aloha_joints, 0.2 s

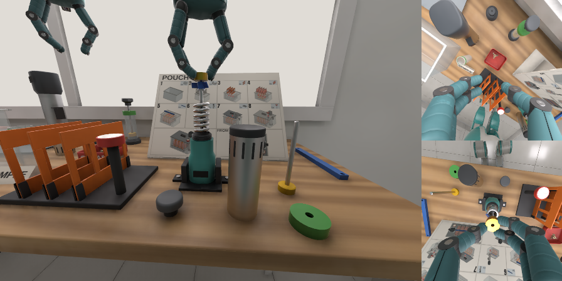R joints 158 49 -116 97 -47 73 155, 469 -48 221, 0 0 -100, 6 100 0, 12, tips 0 -16 145, 12 17 146, -12 11 146. L joints 139 50 -98 38 -65 105 -51, 641 256 303, 0 -1 -100, 38 -93 1, 32, tips 0 25 146, 12 -24 147, -12 -24 146. Torso joints 392. Base. Camera 189 -16 165, 95 -17 -26, -17 -98 0
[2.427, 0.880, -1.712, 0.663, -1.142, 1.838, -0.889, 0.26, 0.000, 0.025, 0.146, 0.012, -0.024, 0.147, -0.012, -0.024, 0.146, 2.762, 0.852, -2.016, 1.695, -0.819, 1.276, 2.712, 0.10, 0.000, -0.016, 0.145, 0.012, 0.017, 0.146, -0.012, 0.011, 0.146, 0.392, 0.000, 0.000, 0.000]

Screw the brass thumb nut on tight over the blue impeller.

[2.427, 0.881, -1.712, 0.667, -1.142, 1.837, -0.887, 0.26, 0.000, 0.025, 0.145, 0.012, -0.025, 0.146, -0.012, -0.024, 0.146, 2.765, 0.858, -2.015, 1.706, -0.821, 1.274, 2.710, 0.00, 0.000, -0.012, 0.144, 0.012, 0.013, 0.145, -0.012, 0.010, 0.146, 0.392, 0.000, 0.000, 0.000]
